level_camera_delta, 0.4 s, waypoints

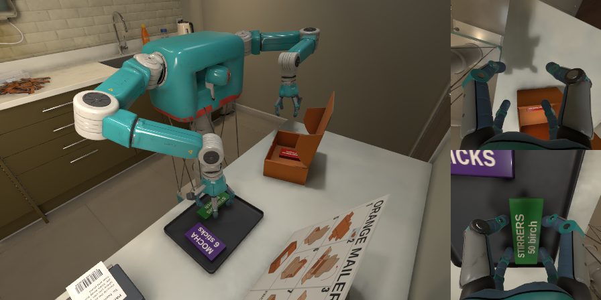R -50 559 488, 0 100 0, -7 0 100, 70, tips 0 -44 123, 40 0 123, 0 40 123, -41 0 123. L 270 451 927, 11 99 -4, 93 -9 36, 86, tips 0 49 123, 50 0 123, 0 -50 123, -49 0 123. Base. Camera 1377, -2 58 81, 100 3 0

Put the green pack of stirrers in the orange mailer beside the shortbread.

R500502500500500500502t500502500i501500500m500501500r499500500 L500500500500500500499t500500500i500500500m500501500r499500500 B500500500
